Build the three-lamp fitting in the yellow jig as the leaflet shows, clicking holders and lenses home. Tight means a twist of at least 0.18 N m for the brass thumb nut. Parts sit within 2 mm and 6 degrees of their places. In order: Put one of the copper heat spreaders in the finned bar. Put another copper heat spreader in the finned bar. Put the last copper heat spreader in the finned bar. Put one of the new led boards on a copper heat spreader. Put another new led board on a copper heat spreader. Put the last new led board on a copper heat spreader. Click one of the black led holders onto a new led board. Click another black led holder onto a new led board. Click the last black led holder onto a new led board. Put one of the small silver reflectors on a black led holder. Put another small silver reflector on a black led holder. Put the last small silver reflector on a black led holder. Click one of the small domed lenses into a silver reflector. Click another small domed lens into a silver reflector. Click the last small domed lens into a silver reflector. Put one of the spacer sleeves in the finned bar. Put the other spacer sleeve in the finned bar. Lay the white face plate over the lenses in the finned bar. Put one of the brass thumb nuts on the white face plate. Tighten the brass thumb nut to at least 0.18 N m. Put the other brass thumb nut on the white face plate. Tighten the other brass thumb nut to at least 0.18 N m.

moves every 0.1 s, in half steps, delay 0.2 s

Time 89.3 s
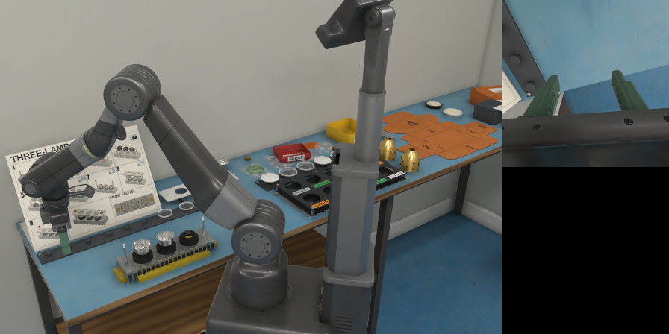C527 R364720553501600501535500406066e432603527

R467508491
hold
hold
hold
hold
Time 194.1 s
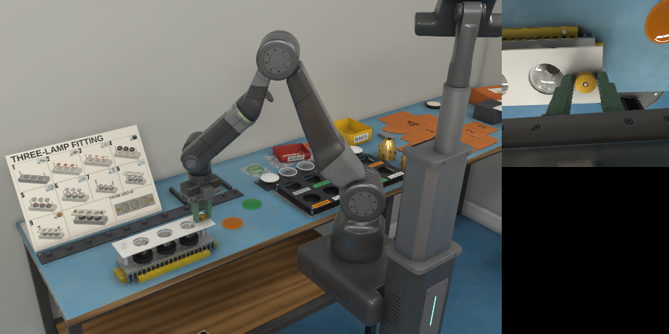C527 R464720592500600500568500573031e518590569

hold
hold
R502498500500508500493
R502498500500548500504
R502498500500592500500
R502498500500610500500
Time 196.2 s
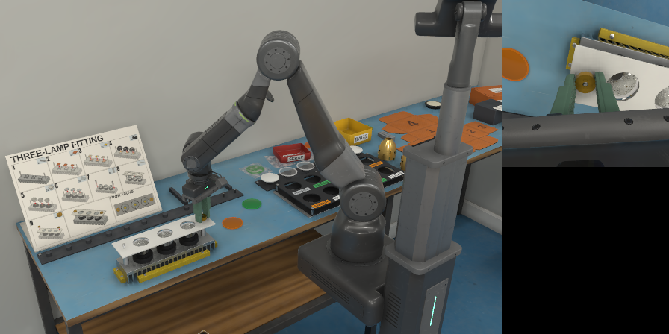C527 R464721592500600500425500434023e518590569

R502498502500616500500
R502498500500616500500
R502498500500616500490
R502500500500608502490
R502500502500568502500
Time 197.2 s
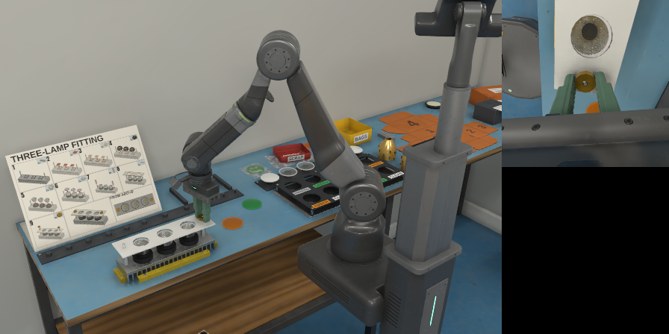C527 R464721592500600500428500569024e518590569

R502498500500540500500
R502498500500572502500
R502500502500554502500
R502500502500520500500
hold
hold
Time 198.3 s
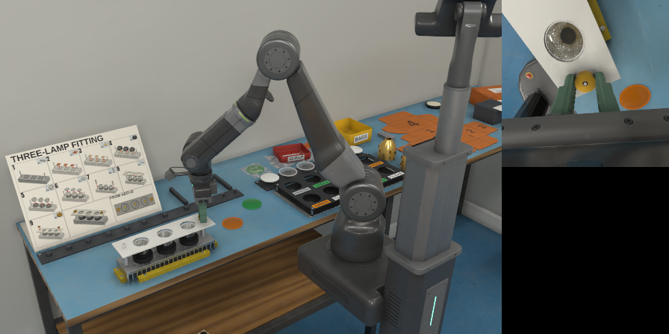C527 R464721592500600500487500599024e518590569

R500498502500504500500
hold
hold
R500498502500502500510
hold
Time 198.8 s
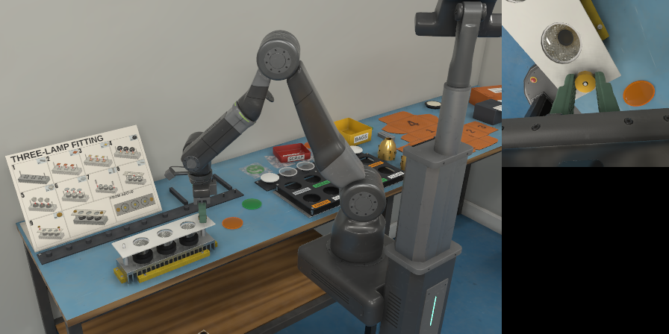C527 R464721592500600500489500599024e518590569

hold
R504500499
R504486499
R505464503
R522456526500498500500
R554470566500496500500
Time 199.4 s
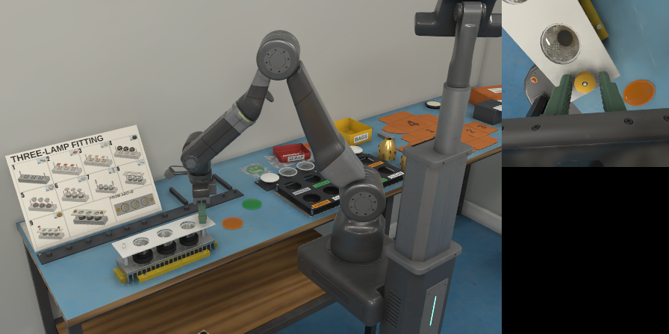C527 R464718592500600500489500599034e521588569

R575488594502494498500
R581502603502492498500
R581510603501492496508
R581514603503492495500
R579514603503490495500
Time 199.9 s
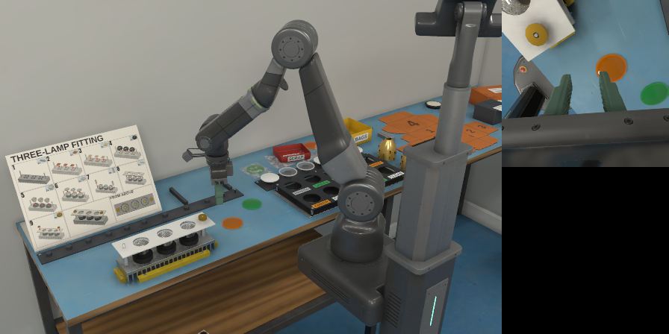C527 R480714612501600500484500599034e530585580

R579514605503490495500
R577514605503492495500
R577514605503490495500
R577514605503490495500
R578514607503490495500
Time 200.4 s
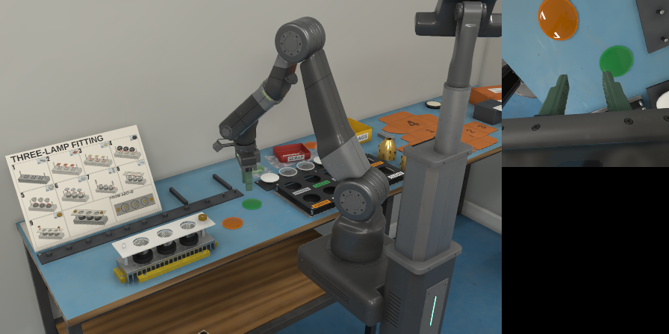C527 R502718641505600502476499597042e534587595

R578514607503490495500
R577514605503490495500
R575512606503490495500
R575512606503490495500
R577512605503490495500
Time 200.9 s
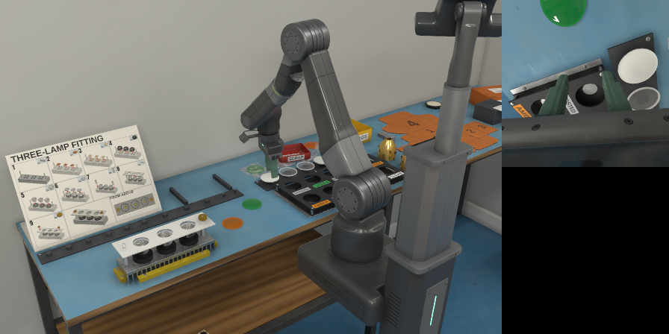C527 R523722669509600504467499595042e539593613

R578512607503490495500
R576510608503490495500
R575510606503490495500
R575508606503490495500
R575508606503490495500
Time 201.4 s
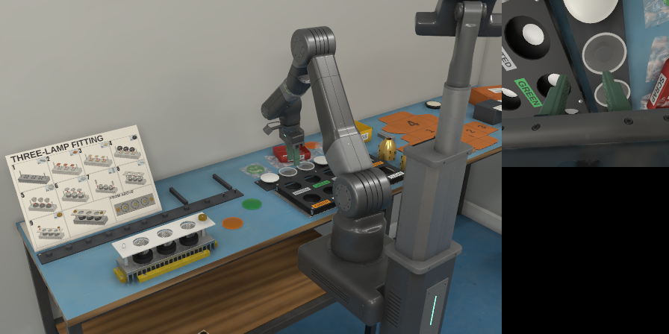C527 R546725701512599506458499591042e547603632

R575506606503490495500
R575506604503490497500
R575506604503492497500
R575506604503492495500
R575510604503492495500
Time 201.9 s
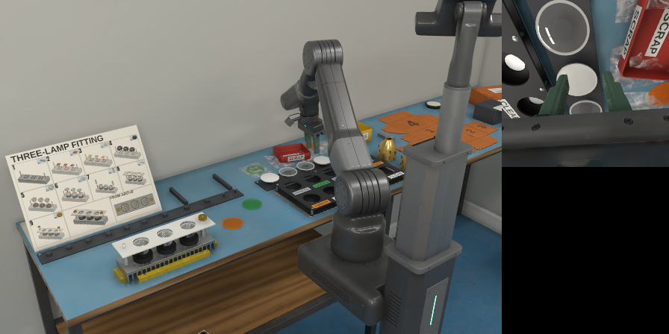C527 R565727728514599509451499587042e557618648

R575514602503492497500
R563518588502494498500
R548524565502496498500
R527522539
R509510514502498500500
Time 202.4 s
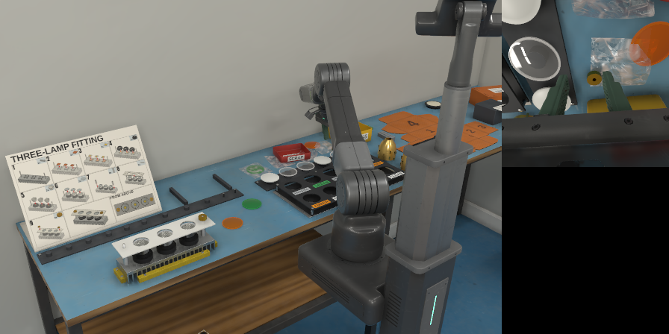C527 R585732756517598511445500583042e566642663

hold
hold
hold
R500498498
R502500498
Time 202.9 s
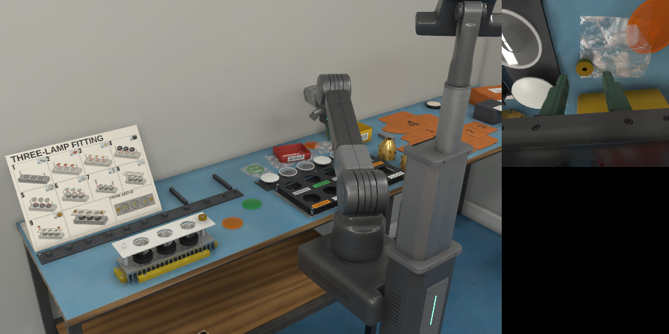C527 R587734758517598511444500583042e567645664

R504512499
R506528499
R506534501
R504532501
R502524500
R500516500
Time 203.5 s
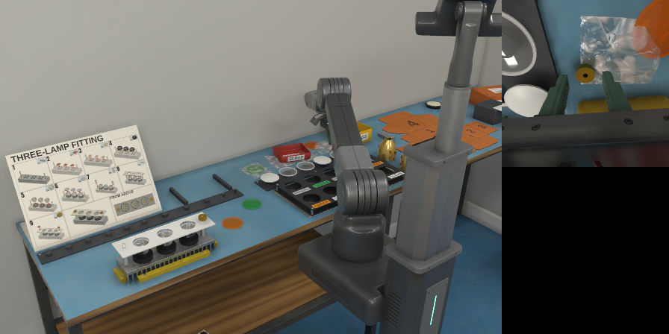C527 R588742758517598511444500583042e568650666

hold
hold
R499498496
R499498496500500500478
hold
hold
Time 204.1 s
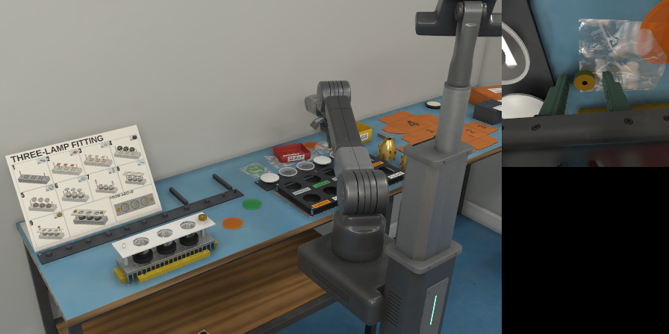C527 R588744759517598511444500583042e568652666

hold
hold
R500498498502500498494
hold
R499498496500500500500
hold
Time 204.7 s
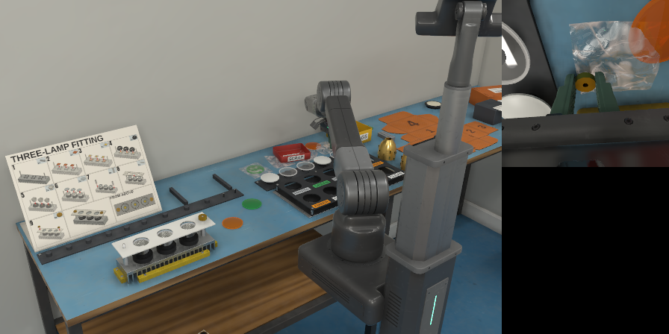C527 R588744759517598512444500583023e567651666

hold
hold
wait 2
R499498496
R497498495
hold
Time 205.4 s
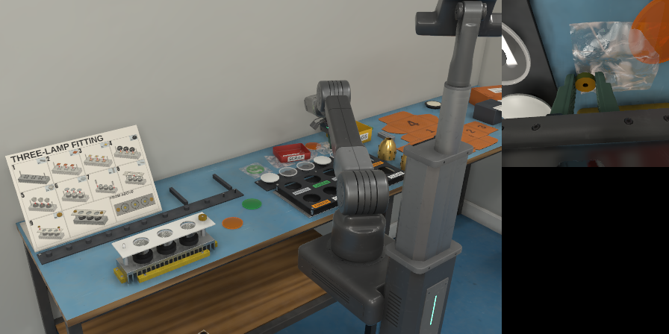C527 R588744758517598512444500583023e567651666

hold
hold
R502480498
R502462498
R500454498
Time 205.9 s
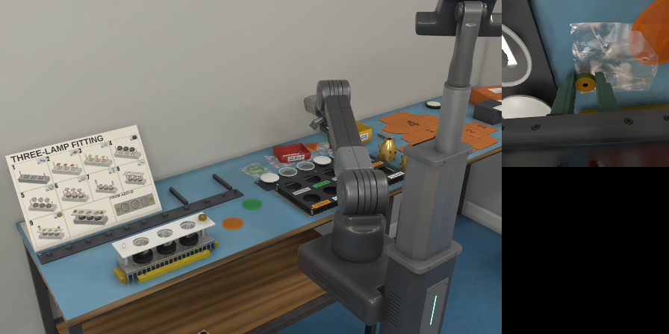C527 R588741758517598512444500583023e567650666

R499460496
R500476498
R500490498
hold
hold
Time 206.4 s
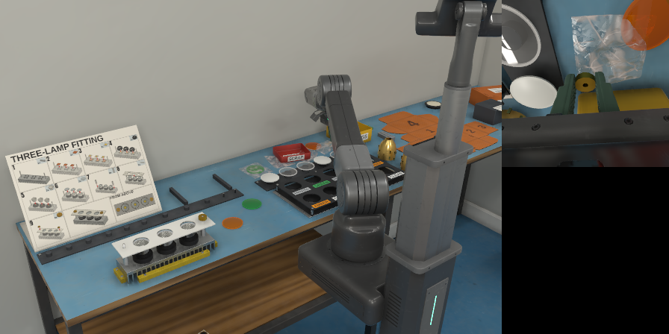C527 R588735758517598512444500583023e567646665

hold
hold
R483482477
R463468453
R438462428
R424472411
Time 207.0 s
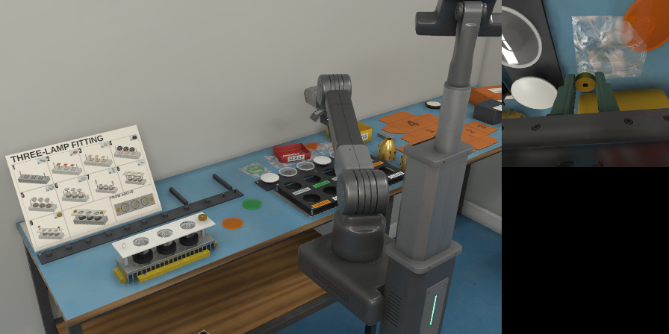C527 R584732754517598512444500583023e565638661

R416478402500498500500
R416482400498496500500
R416484400498496500500
R416486400
R416486400500498500500
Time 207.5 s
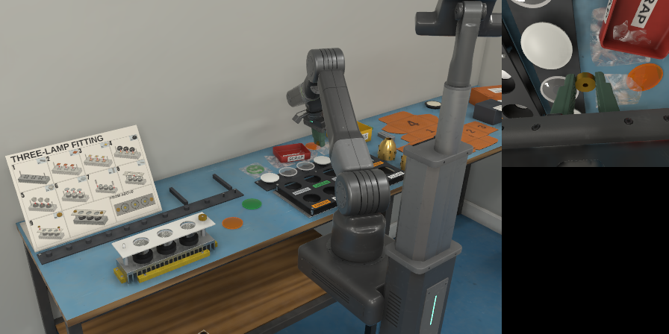C527 R564726731517598512442500582023e554615646

R416486400500496500500
R416488400500496500500
R416488402498496500500
R418488400498496500500
R418490400498496502500
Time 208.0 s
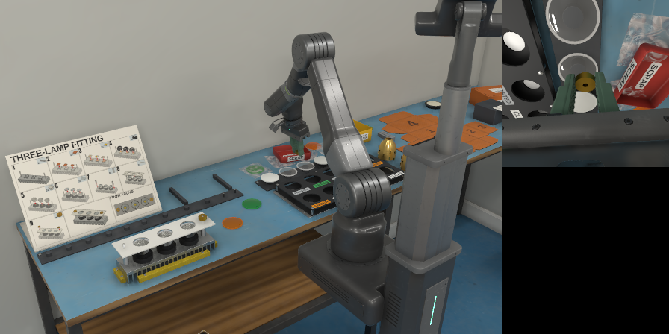C527 R541723704517598513440500580023e542602629

R418490400500496502500
R416490402500496500500
R416490402498496500500
R418490402498496500500
R418490400500496500500
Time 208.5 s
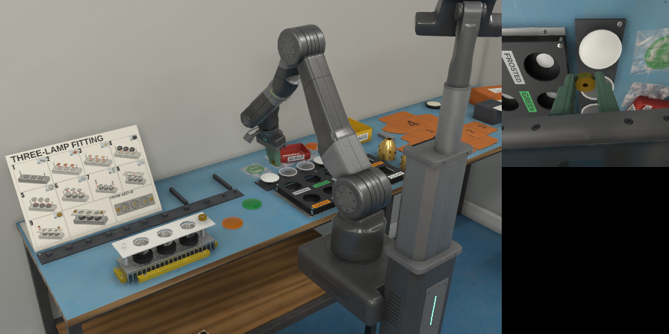C527 R517721677516598514437500578023e533595611

R418490400500494500500
R416490402
R418492402498496502500
R418492402498496502500
R416490402498496500500
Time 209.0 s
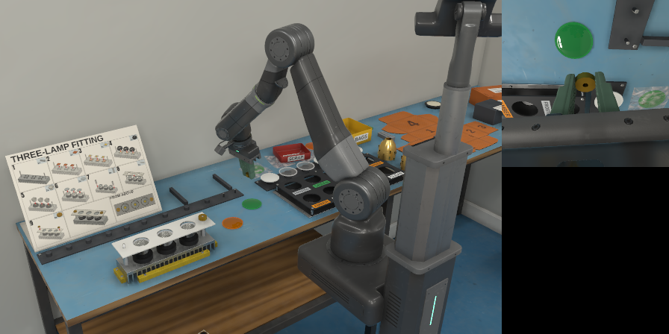C527 R492718648516598515433500574023e524592595

R416490402498496500500
R416490400498494500500
R416490402
R418490402500496500500
R416490402500496500500
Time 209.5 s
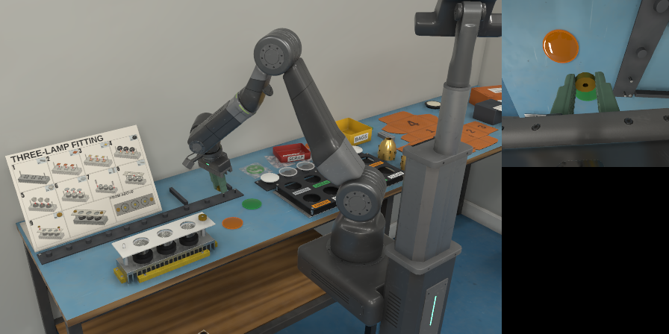C527 R471716623515598515430500572023e516593580

R416488402498496502500
R419488404498496502500
R419488404498496500500
R416488402498496500500
R417488404500496500500
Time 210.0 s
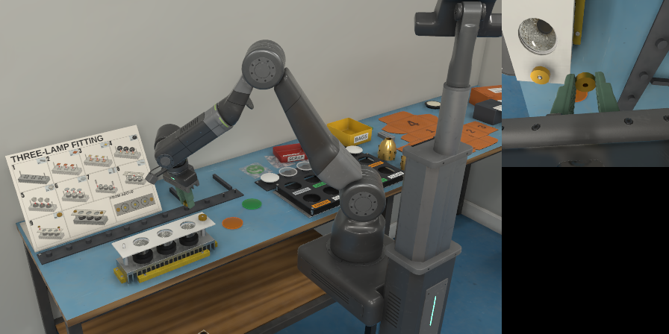C527 R448713597514598516428500569023e506598566

R419488404
R419488404498496502500
R419488404
R421490407500498500500
R435494423500498500500
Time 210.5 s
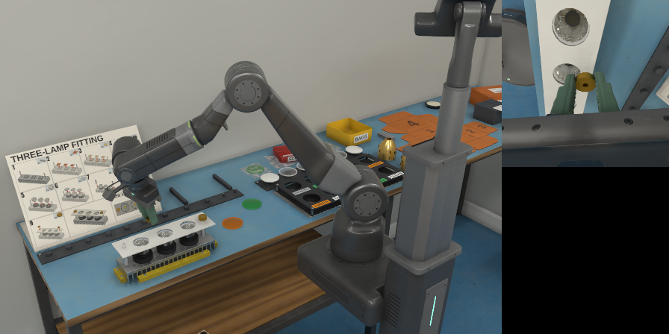C527 R424711570514598516425500566023e495609553

R452498443
R475498473
R494498491
hold
hold
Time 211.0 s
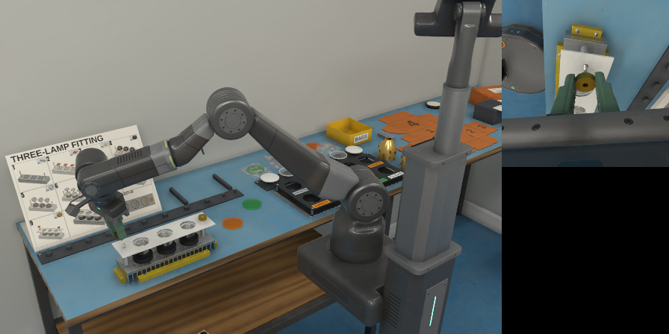C527 R411710555514598516425500566023e489618546

hold
hold
R505500503
R505500505
hold
hold
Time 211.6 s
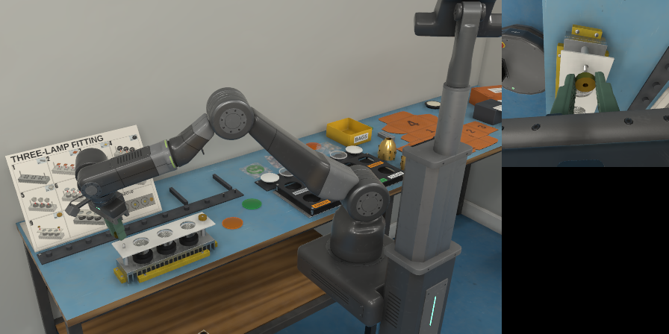C527 R411710555514598516425500566023e489618546

hold
R508500506
R512506509502500500500
R510522508
R505536503
R502532502
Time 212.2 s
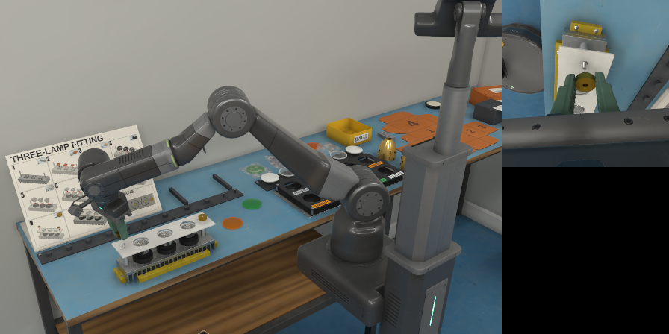C527 R413712557514598516425500566023e489617547

R502520500
R502512500
R502516500
R502518500
hold
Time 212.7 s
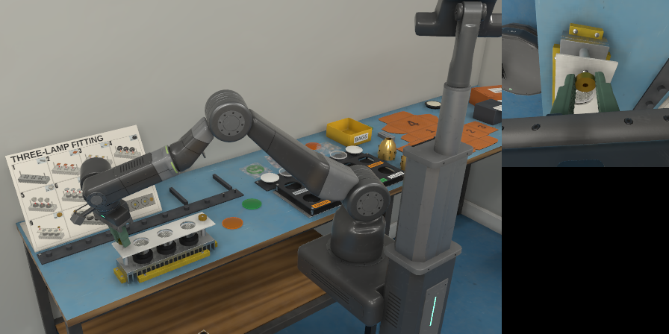C527 R413717557514598517425499566023e487620546

hold
R502504502
R504494501
R504496501500500500500
R504504501
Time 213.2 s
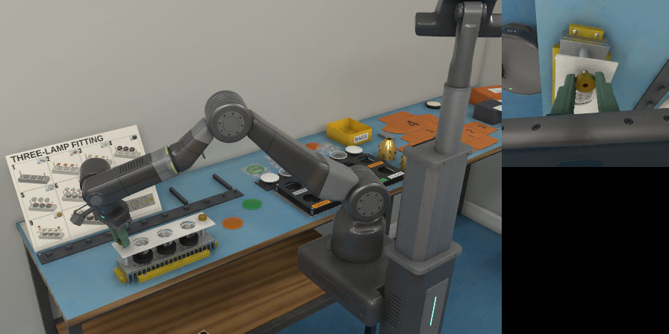C527 R413717557514598517425500566023e488619546

R502512500
R502514500
hold
hold
hold
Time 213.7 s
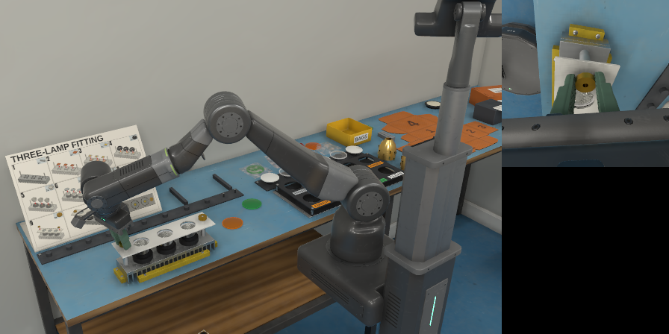C527 R413720557515597517425500566023e487620546

R502498500500500500513
hold
hold
hold
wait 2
R502498502490500509500
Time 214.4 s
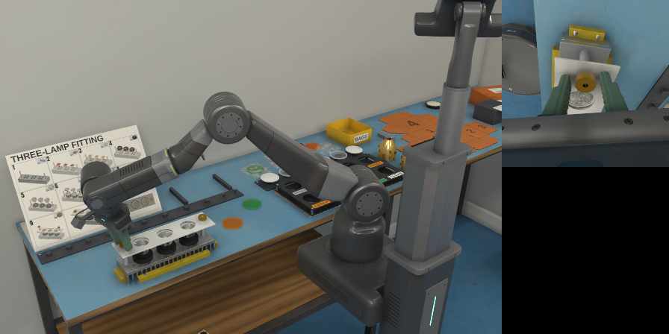C527 R413719557515597517425500566036e487620546

R502500500471500525500
R502498502467474526500
R502496502482426512500
R500498498494392501500
R500500498500384498500
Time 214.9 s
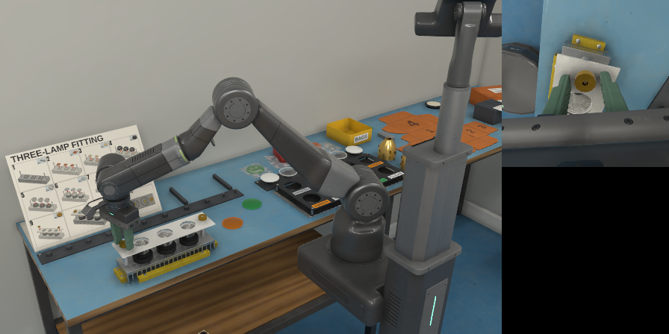C527 R413719557500600501410499544036e492613551

R502500502500382500500
R504498501500382500500
R502498502500382500500
R502498500500382500500
R502498500500382500500
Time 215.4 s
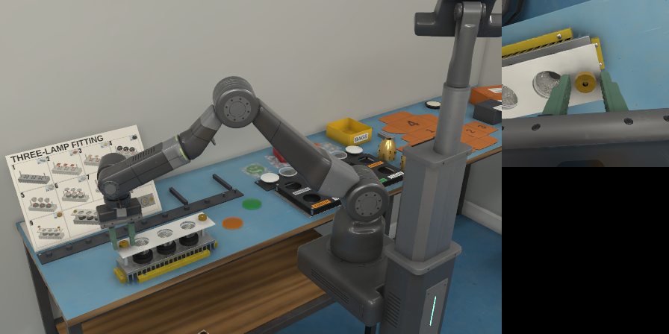C527 R413720557500600500428500431036e492613551

R502498500500382500500
R502498500500382500500
R502498500500384500500
R502498502500384500500
R502498502500382500500
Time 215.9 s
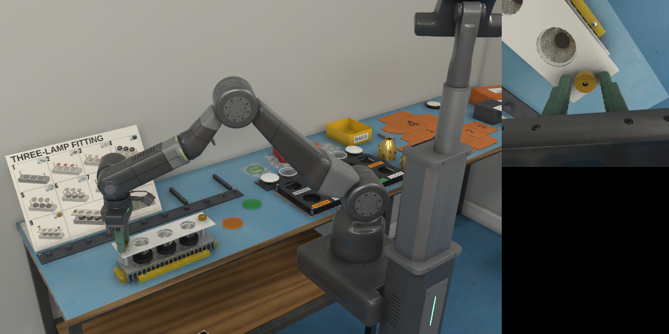C527 R413720557500600500519500402036e492613551

R502498500500382500500
R502498500500382500500
R502500500500382500500
R502498502500382502500
R502498500500382502500
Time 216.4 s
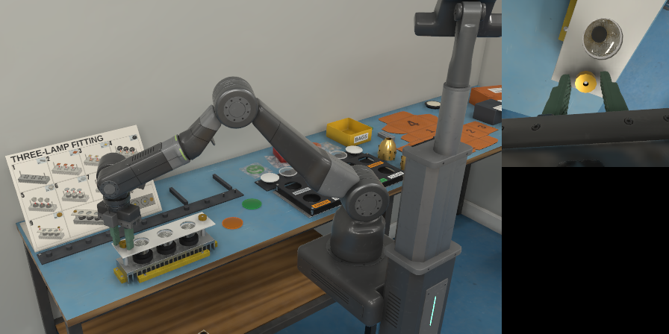C527 R413720557500600500599500485036e492613551

R504498499500382500500
R502500500500382500500
R502498502500382500500
R502498502500382500500
R502498500500384500500
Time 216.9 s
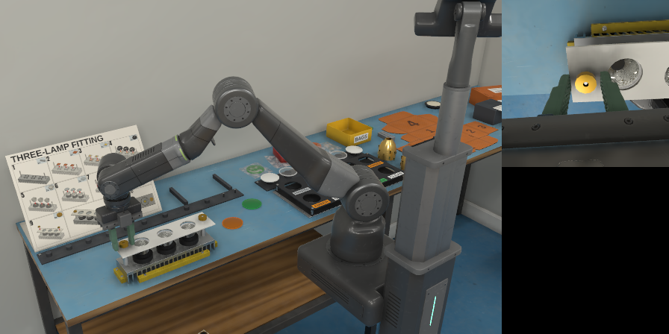C527 R413720557500600500557500582036e492613551

R502498500500410500483
R502498500500456500500
hold
hold
hold
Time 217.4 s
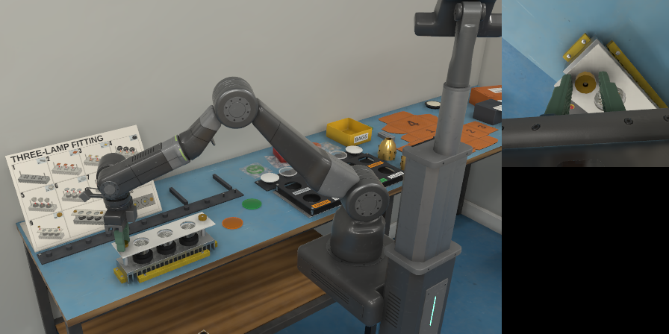C527 R413720557500600500508500600024e492613551

hold
R502498500500526502493
R502498500500574502500
R502498500500608500504
R502498500500618500500
R502498500500618500500
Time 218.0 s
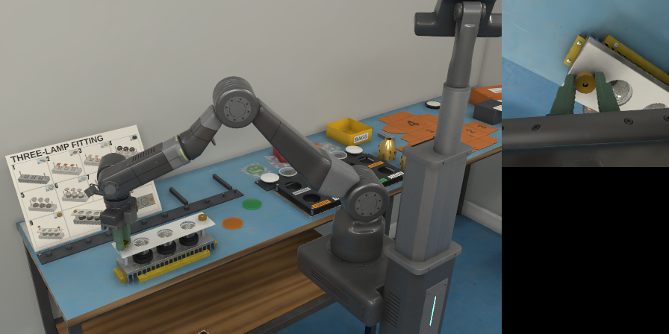C527 R413720557500600500553500585024e492613551

R502498500500618500500
R502498500500620502500
R502498500500620502500
R502498500500618500500
R502498500498618500500
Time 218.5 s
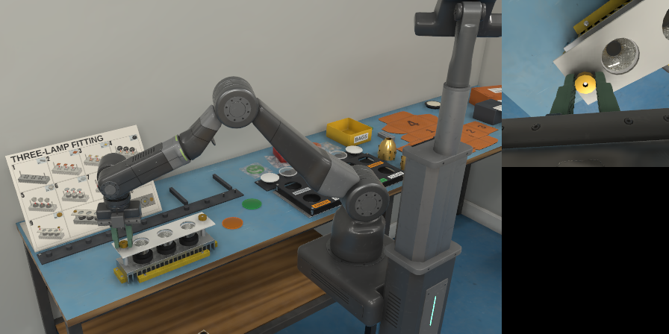C527 R413720557500600500597500478024e492613551

R502498500500620502500
R502498500500620500500
R502498500500618500500
R500498500500618500500
R500498500500620502500
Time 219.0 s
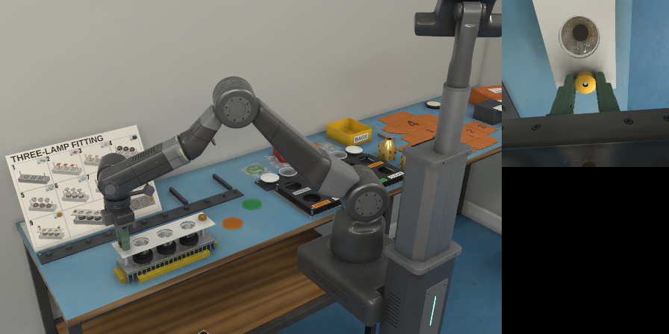C527 R413720557500600500533500406024e492613551

R500498500500620502500
R502498500500618502500
R502498500498618500500
R502498500498620500500
R502498500500620500500
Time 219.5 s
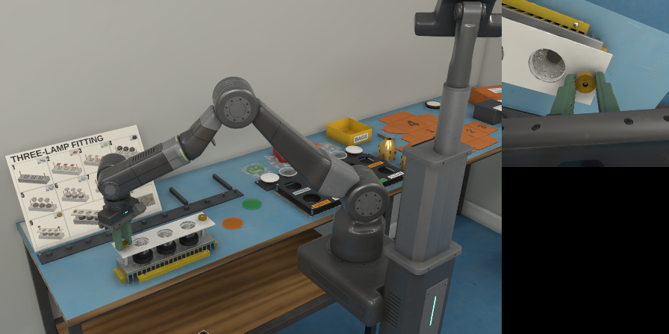C527 R413720557500600500429500429024e492613551

R502498502500618502500
R502498502500618502500
R502498502500620500500
R502498502500620500500
R502498502500620500500
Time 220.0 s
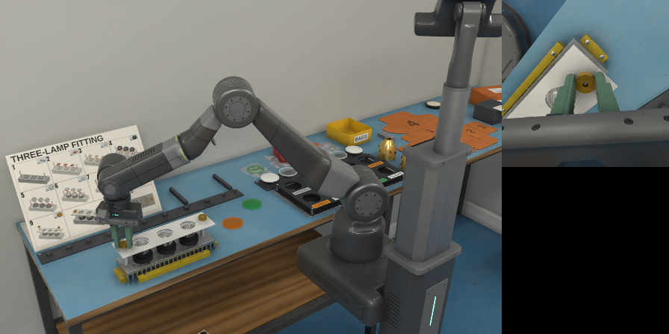C527 R413720557500600500406500534023e492613551

R502498502500618500500
R502498500500592500500
R502498500500544500500
R502498500500512500500
hold
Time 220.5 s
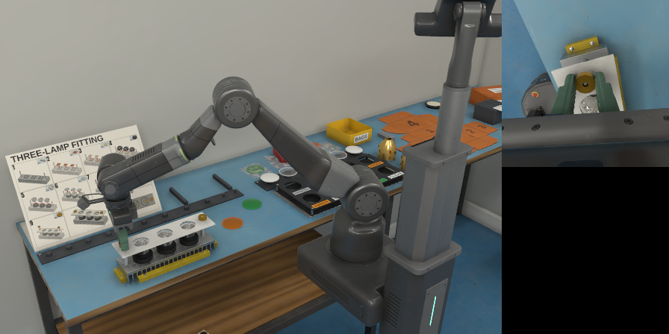C527 R413720557500600500465500594023e492613551

hold
R502498502500498500510
R502498502500500500508
hold
hold
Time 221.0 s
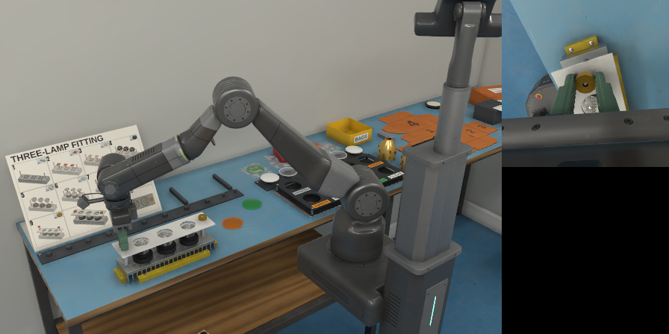C527 R413720557500600500466500594027e492613551

hold
hold
R502498500500474500500
R502498500500430500500
R502498500500400500500
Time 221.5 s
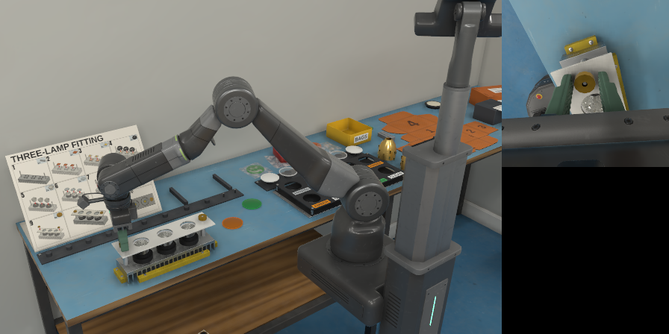C527 R413720557500600500459500591031e492613552

R502498500500390500500
R502498500500390500500
R502498500500390500500
R502500500500390500500
R504500501500390500500
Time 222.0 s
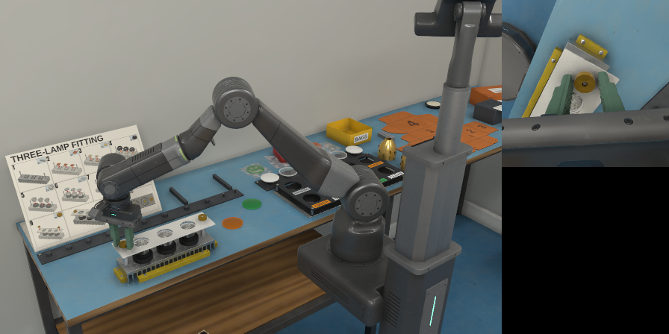C527 R413720557500600500401500514031e492613551

R504498501500390500500
R502496500500390500500
R502498500500390500500
R502500500500390500500
R502498502500390500500
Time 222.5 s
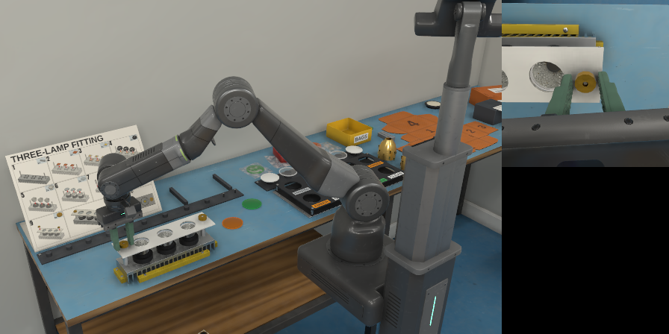C527 R413720557500600500438500422031e492613551

R502498502500388500500
R502498500500388500500
R502498500500390500500
R502498500500390500500
R502498500500390500500
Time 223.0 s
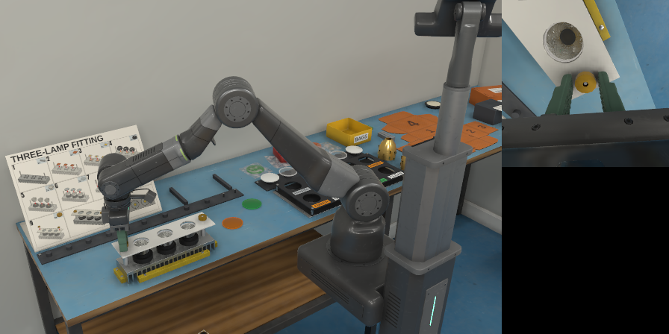C527 R413720557500600500546500411031e492613551

R502498500500390500500
R502498500500390500500
R502498502500390500500
R502498502500390500500
R502498500500390500500
